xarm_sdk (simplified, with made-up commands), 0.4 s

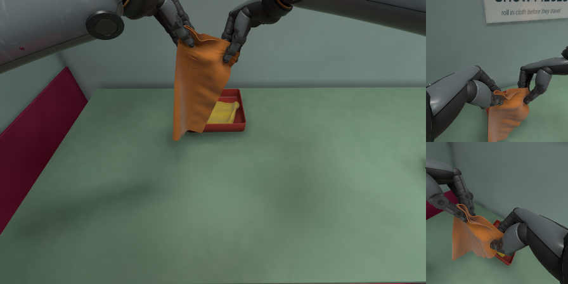R 597 -31 321, -18 42 -89, 96 26 -8, 0, tips 16 35 124, 24 50 125, 6 50 125, -13 48 121. L 588 52 361, 11 -55 -83, -99 -2 -11, 0, tips 16 -40 125, 24 -53 126, 6 -53 126, -13 -48 121. Base. Head 0 49. Camera 128 0 537, 66 0 -75, 0 -100 0
right.set_servo_cartesian([597.0, -30.6, 321.0, -175.1, -27.2, 102.8])
right.set_gripper_position(0)
right.move_thumb(16.2, 35.3, 123.9)
right.move_index(23.8, 50.5, 124.8)
right.move_middle(5.6, 50.0, 125.4)
right.move_ring(-12.6, 47.7, 121.0)
left.set_servo_cartesian([588.2, 52.3, 361.3, -172.2, -33.5, -93.0])
left.set_gripper_position(0)
left.move_thumb(15.8, -39.7, 124.8)
left.move_index(23.9, -52.5, 125.5)
left.move_middle(5.6, -53.1, 126.0)
left.move_ring(-12.6, -47.8, 120.8)
base.move(0.0, 0.0, 0.0)
head.move(-0.1, 48.7)

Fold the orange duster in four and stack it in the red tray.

right.set_servo_cartesian([593.6, -40.9, 340.3, -177.6, -15.9, 97.6])
right.move_thumb(18.7, 57.6, 115.2)
right.move_index(22.8, 37.3, 119.1)
right.move_middle(5.6, 42.0, 121.3)
right.move_ring(-12.2, 48.2, 121.3)
left.set_servo_cartesian([589.9, 48.7, 361.6, -176.7, -44.5, -91.1])
left.move_thumb(19.3, -65.0, 114.5)
left.move_index(22.8, -37.0, 119.1)
left.move_middle(5.6, -44.0, 121.4)
left.move_ring(-13.1, -47.6, 121.4)
base.move(0.2, 0.0, 0.0)
